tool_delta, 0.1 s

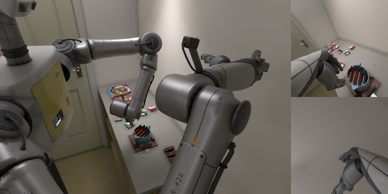R 209 183 450, 21 7 98, 98 -2 -21, 104, tips 9 -10 133, 25 112 135, 7 113 135, -11 113 131. L -93 723 819, 19 98 6, 15 3 -99, 24, tips 15 -30 135, 25 -71 135, 7 -70 135, -11 -71 131. Camera 917, -1 56 83, 100 2 0

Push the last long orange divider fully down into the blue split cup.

R500500500500500500500 L492502489501507500499t500500500i499499500m500500499r500500500
